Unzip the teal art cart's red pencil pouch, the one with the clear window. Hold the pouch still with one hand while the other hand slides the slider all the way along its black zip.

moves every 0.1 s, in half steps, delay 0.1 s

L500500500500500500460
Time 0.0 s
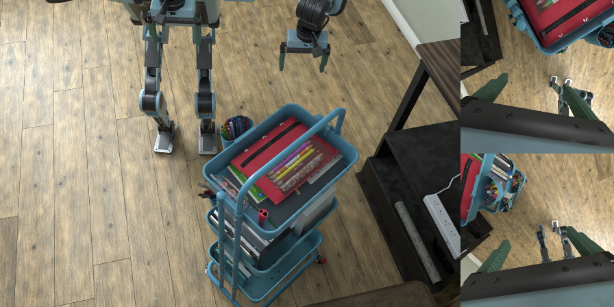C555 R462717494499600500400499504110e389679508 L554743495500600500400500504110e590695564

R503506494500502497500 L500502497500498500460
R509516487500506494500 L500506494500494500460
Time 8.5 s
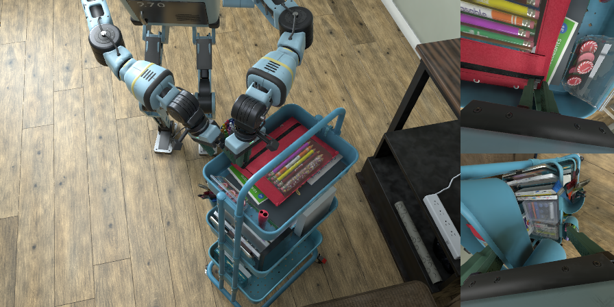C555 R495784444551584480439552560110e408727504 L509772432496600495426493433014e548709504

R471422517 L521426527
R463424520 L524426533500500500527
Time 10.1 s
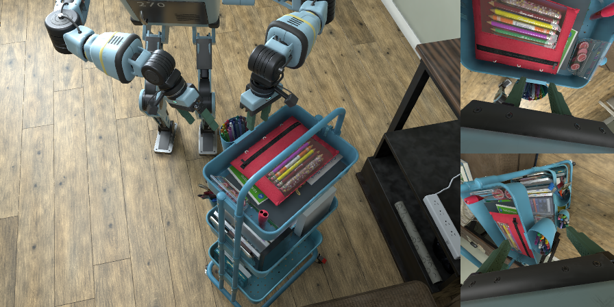C555 R481757452551584480439552560110e386713500 L519746445495600495426493433043e561698514

hold
hold
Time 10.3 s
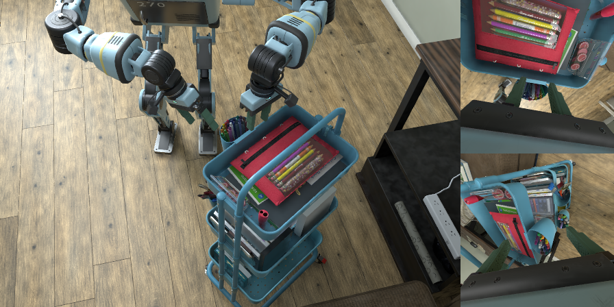C555 R481757452551584480439552560110e386713500 L519746445495600495426493433043e561698514

done
